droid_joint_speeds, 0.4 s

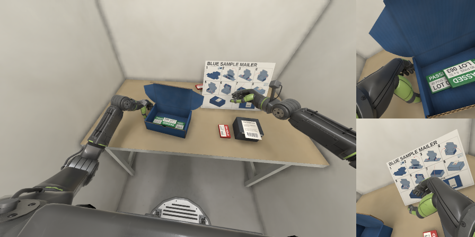R joints 63 60 -71 92 69 -20 79, 622 -223 187, 30 81 -50, 94 -35 -1, 35, tips 15 22 124, 21 72 126, 4 72 126, -12 73 122, -27 74 109. L joints 30 29 -16 88 40 -68 14, 584 242 47, 4 -25 -97, -100 7 -5, 70, tips 13 -4 124, 21 -90 125, 4 -89 126, -13 -90 122, -27 -90 109. Torso joints 417. Base. Head 7 49. Camera 101 9 583, 65 8 -75, 12 -99 0

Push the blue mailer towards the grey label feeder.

[0.00, 0.00, 0.00, 0.00, 0.00, 0.00, 0.00, 0.63, 0.000, 0.000, 0.000, 0.000, 0.000, 0.000, 0.000, 0.000, 0.000, 0.000, 0.000, 0.000, 0.000, 0.000, 0.000, -0.08, -0.23, -0.14, 0.29, -0.53, -0.15, 0.55, 0.27, 0.003, 0.001, 0.002, 0.000, 0.000, 0.000, 0.000, 0.000, 0.000, 0.000, 0.000, 0.000, 0.000, 0.000, 0.000, 0.000, 0.000, 0.000, 0.000, 0.00, 0.00]
